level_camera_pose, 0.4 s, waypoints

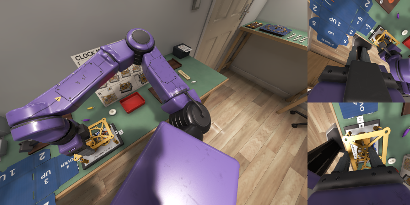R -258 420 102, 0 100 0, -58 0 82, 56. L -385 212 -23, 0 100 -1, 52 1 86, 18. Base. Head -59 54. Camera 528, 0 81 59, 100 0 0
R436605276500600500442500582056 L404553244500600499552501586018 B500500500 E500500

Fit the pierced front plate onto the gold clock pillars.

R435606275500600500442500582046
